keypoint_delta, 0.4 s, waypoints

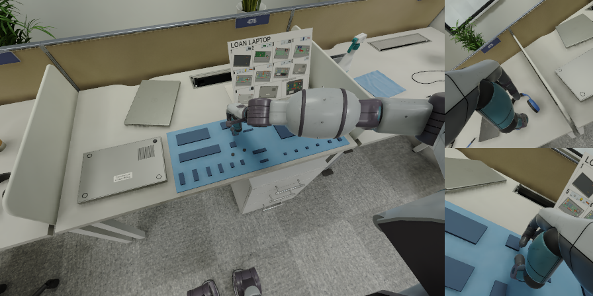R 40 641 513, -13 99 2, -25 -5 97, 8, tips 24 38 133, 26 78 135, 9 54 93. L -675 370 93, -1 100 0, 29 1 -96, 20, tips 21 -30 153, 22 -86 154, 9 -54 93. Base. Head -17 58. Camera 1436, 0 85 53, 100 0 0

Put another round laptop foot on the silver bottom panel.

R543521506497500506499500498t500501500i500499500m499500500 L499500501500500502502501494t500500500i500501500m500500500 B500500500
